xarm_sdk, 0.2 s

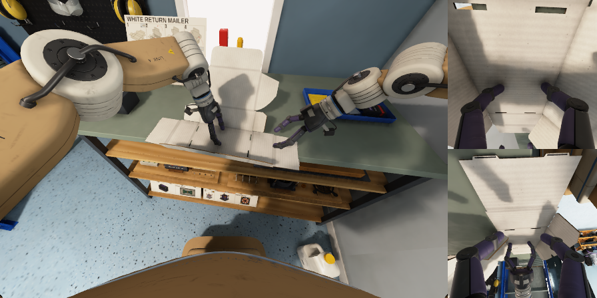R 445 -182 66, 10 62 -78, -96 27 9, 63, tips 0 -40 146, 0 40 147. L 500 11 19, -5 -31 -95, 99 -15 -1, 64, tips 0 41 146, 0 -40 147. Base. Head 0 52. Camera 102 -2 434, 62 0 -79, 0 -100 0
right.set_servo_cartesian([444.7, -181.8, 66.3, 173.5, 38.1, -109.5])
right.set_gripper_position(427)
right.move_thumb(0.0, -40.2, 146.2)
right.move_index(0.0, 39.7, 146.5)
left.set_servo_cartesian([500.0, 11.2, 19.1, -179.6, 18.1, 81.3])
left.set_gripper_position(430)
left.move_thumb(0.0, 40.7, 146.3)
left.move_index(0.0, -39.8, 146.7)
base.move(0.0, 0.0, 0.0)
head.move(0.0, 51.6)

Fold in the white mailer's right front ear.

right.set_servo_cartesian([421.8, -188.5, 57.4, 171.0, 33.9, -118.7])
right.set_gripper_position(433)
right.move_thumb(0.0, -40.5, 146.1)
right.move_index(0.0, 39.7, 146.6)
left.set_servo_cartesian([499.3, 11.0, 5.4, -180.0, 17.8, 81.3])
left.set_gripper_position(433)
left.move_thumb(0.0, 39.9, 146.6)
left.move_index(0.0, -40.3, 148.3)
